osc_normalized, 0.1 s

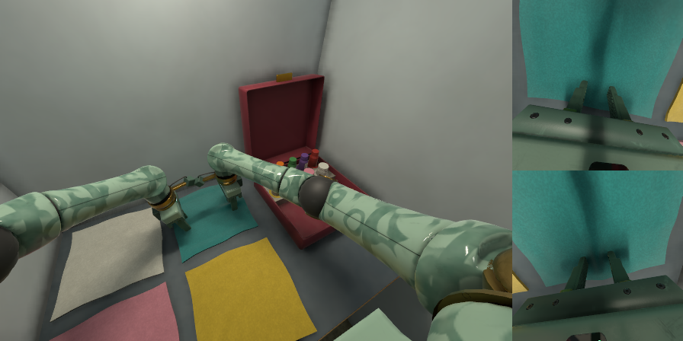R 592 -151 16, 0 -5 -100, 100 4 0, 38. L 579 15 17, 1 -21 -98, -100 -4 0, 37. Camera 148 -36 566, 68 -32 -66, -43 -90 0

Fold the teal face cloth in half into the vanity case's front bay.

[0.000, 0.000, 0.000, 0.000, 0.000, 0.000, 0.39, 0.000, 0.000, 0.000, 0.000, 0.000, 0.000, 0.39]
